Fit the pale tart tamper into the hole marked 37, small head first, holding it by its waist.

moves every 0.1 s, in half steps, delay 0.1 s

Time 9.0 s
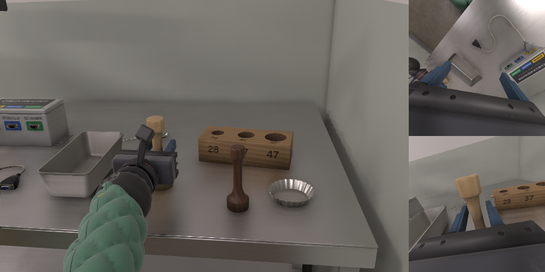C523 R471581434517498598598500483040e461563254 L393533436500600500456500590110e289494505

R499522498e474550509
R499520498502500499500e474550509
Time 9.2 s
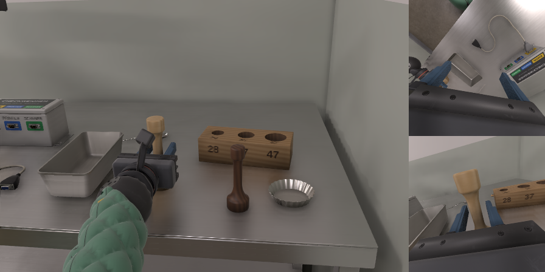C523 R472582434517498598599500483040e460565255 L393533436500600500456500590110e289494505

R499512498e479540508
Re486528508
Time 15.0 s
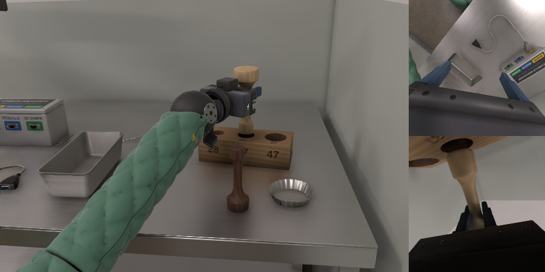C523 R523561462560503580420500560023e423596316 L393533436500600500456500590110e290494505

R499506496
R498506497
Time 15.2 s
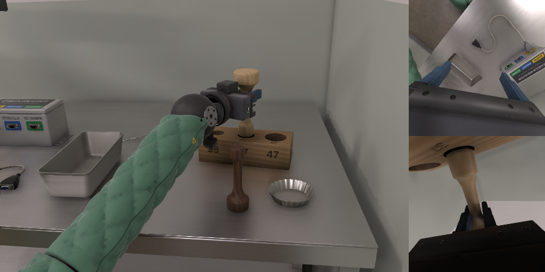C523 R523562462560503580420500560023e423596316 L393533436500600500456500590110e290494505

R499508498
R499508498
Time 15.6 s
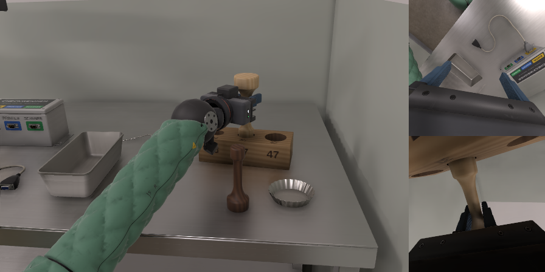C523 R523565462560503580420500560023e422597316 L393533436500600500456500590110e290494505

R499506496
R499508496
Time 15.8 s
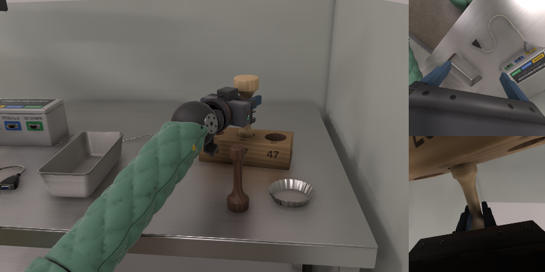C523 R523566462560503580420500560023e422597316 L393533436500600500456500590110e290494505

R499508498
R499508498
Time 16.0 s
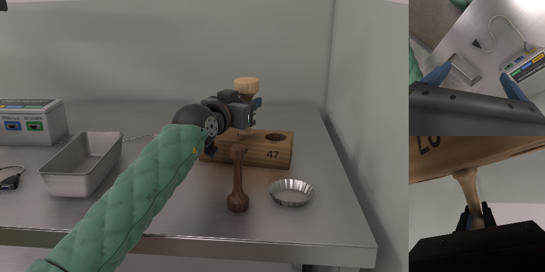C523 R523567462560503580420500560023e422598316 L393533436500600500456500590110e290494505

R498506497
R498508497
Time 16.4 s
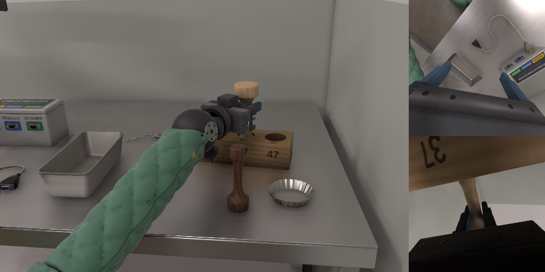C523 R523570462560503580420500560023e421599316 L393533436500600500456500590110e290494505

R499508498
R499506498
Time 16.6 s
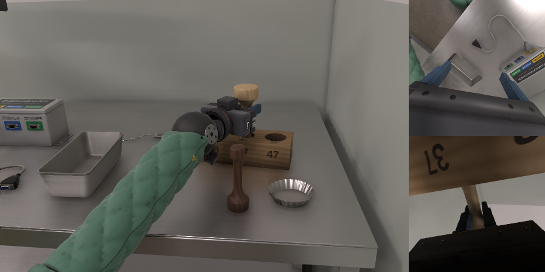C523 R523571462560503580420500560023e421599315 L393533436500600500456500590110e290494505

R498506497
R499506496
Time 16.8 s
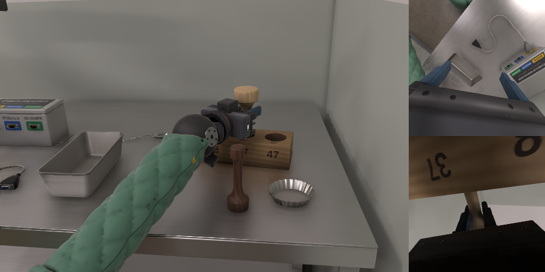C523 R523572462560503580420500560023e420599316 L393533436500600500456500590110e290494505

R500506497
R499500498
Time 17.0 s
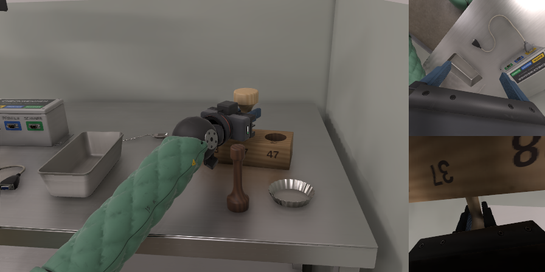C523 R523573462560503580420500560023e420599315 L393533436500600500456500590110e290494505

hold
R499496498
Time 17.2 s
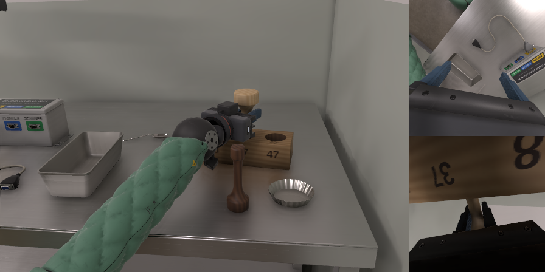C523 R523573462560503580420500560023e420599315 L393533435500600500456500590110e290494505

hold
hold
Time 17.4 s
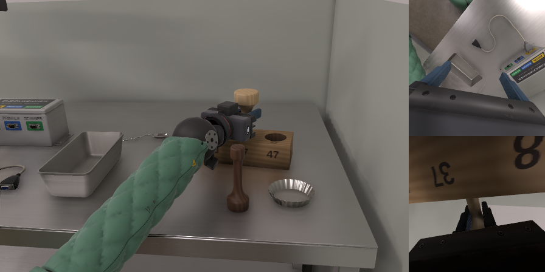C523 R523573462560503580420500560023e420599316 L393533436500600500456500590110e290494505

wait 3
R498496497501500502540
R498496497501500502540
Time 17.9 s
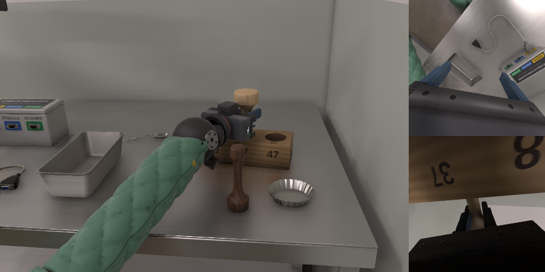C523 R523573462560503580420500560023e420599316 L393533436500600500456500590110e290494505

R499496498500500500540
R499496498500500500540
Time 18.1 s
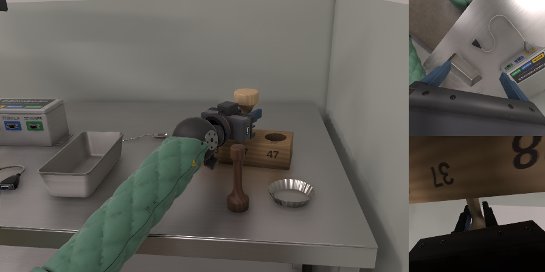C523 R523573462560503580420500560048e420599316 L393533436500600500456500590110e290494505

R499496496500500500536
R499496496
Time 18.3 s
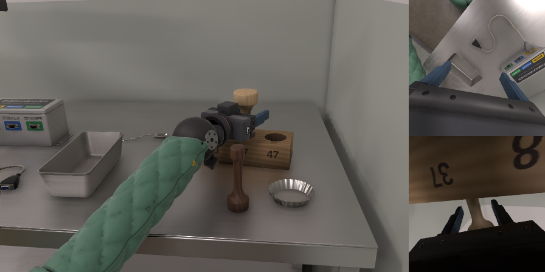C523 R523573462560503580420500560063e420599316 L393533436500600500456500590110e290494505

hold
hold
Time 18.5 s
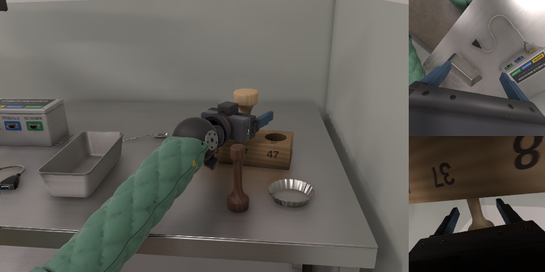C523 R523573462560503580420500560084e420599315 L393533436500600500456500590110e290494505

R496494495
R494488492
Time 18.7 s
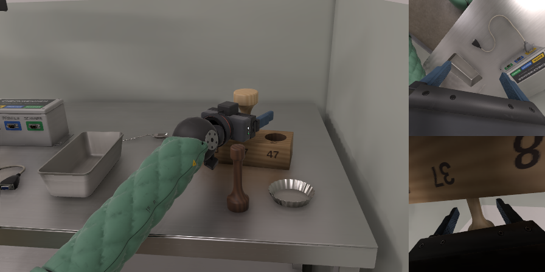C523 R523573462560503580420500560084e420599315 L393533436500600500456500590110e290494505

R488478484
R481462474
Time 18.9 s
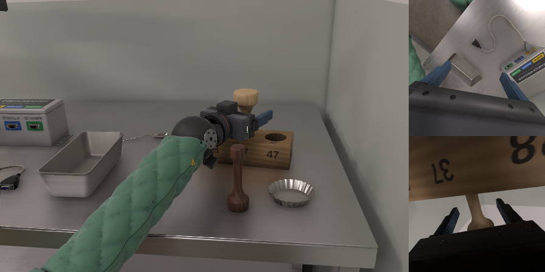C523 R522572461560503580420500560084e420600315 L393533436500600500456500590110e290494505

R474446464
R469432454
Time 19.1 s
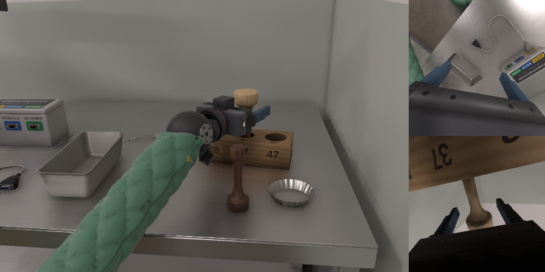C523 R520568458560503580420500560084e420601313 L393533436500600500456500590110e290494505

R466424450
R467420455
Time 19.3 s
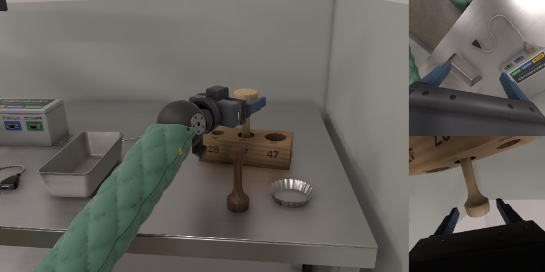C523 R516561453560503580420500560084e420603310 L393533436500600500456500590110e290494505

R473428463
R480440473
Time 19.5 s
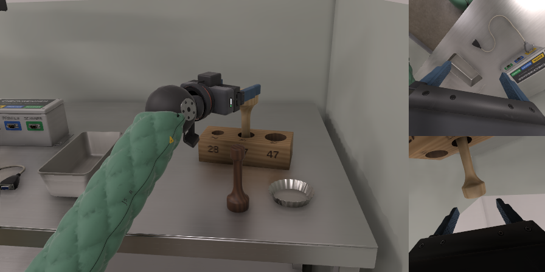C523 R512551448560503580420500560084e420604306 L393533436500600500456500590110e290494505

R488456484
R494472492
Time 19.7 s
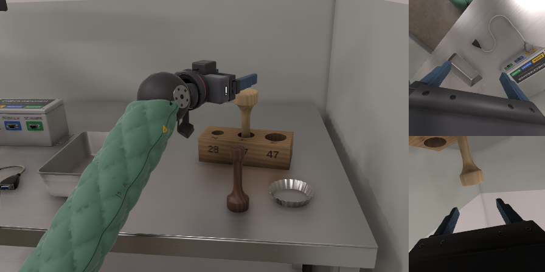C523 R511547446560503580420500560084e421604306 L393533436500600500456500590110e290494505

R496484495
hold
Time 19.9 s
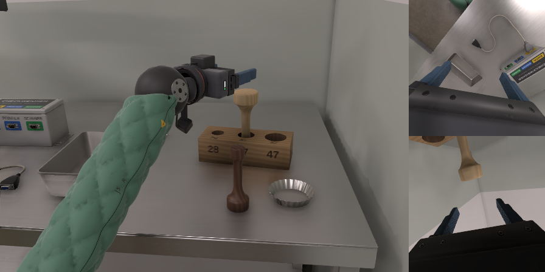C523 R511545446560503580420500560084e422603306 L393533436500600500456500590110e290494505

hold
hold
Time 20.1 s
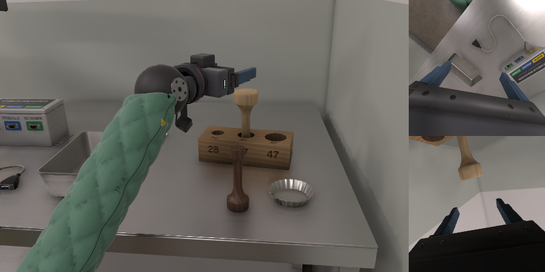C523 R511545446560503580420500560084e422603306 L393533436500600500456500590110e290494505

hold
R499496498
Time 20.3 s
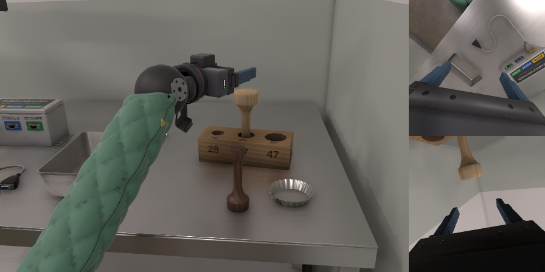C523 R511545446560503580420500560084e422603306 L393533436500600500456500590110e290494505

hold
hold
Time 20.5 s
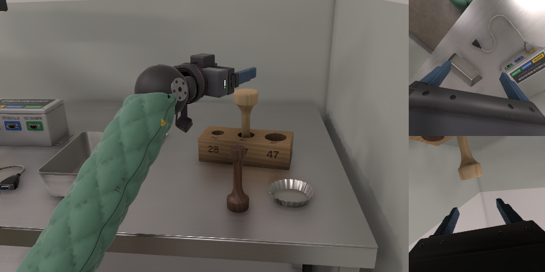C523 R511545446560503580420500560084e422603306 L393533436500600500456500590110e290494505

hold
hold
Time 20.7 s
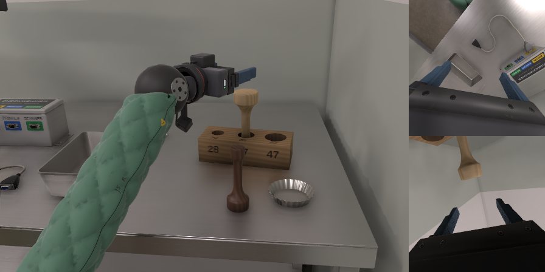C523 R511545446560503580420500560084e422603306 L393533436500600500456500590110e290494505

done
